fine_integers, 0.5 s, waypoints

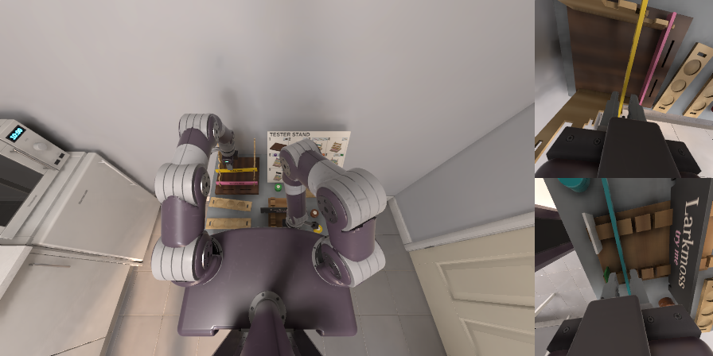R 222 -108 65, 0 1 -100, 100 -1 0, 23. L 537 197 139, 1 9 -100, -100 -1 -1, 20. Base. Head 0 60. Camera 10 1 923, 50 0 -87, 0 -100 0
22203,-10817,6517,-22277,-22134,-103,2319,53734,19712,13870,-21783,21615,823,2028,0,0,0,8,10465

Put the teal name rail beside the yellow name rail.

22347,-10695,3121,-22176,-22232,-89,2319,53731,19662,13867,-21772,21612,811,2028,14,-4,1,3,10464
